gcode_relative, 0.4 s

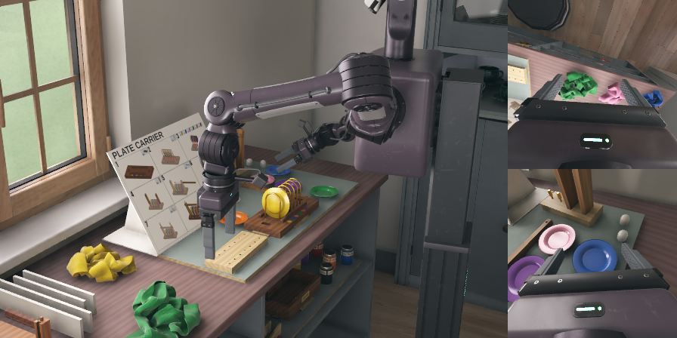R 514 -562 52, 80 28 -53, 32 -95 -1, 110. L 332 505 286, 0 0 -100, 0 100 0, 110. Base. Camera -159 1765 973, 29 -88 -36, -95 -32 0

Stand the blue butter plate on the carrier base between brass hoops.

T1 G91 G1 X0.0 Y-1.5 Z-11.7
